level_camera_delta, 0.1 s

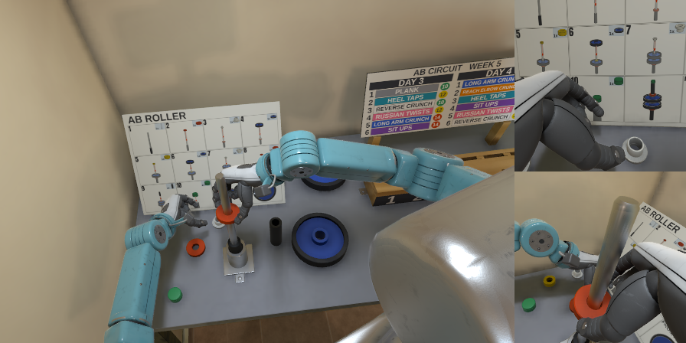R -98 641 412, -32 88 -35, -73 0 68, 30, tips 14 15 124, 15 75 125, 6 45 62. L -201 805 510, 54 80 27, 45 0 -89, 31, tips 15 -15 124, 15 -79 125, 6 -44 74. Base. Camera 1683, -4 78 63, 100 5 0

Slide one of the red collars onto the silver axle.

R500554499500500500485t501519496i502481496m500500501 L500500500500500500501t500501500i500500500m500500500
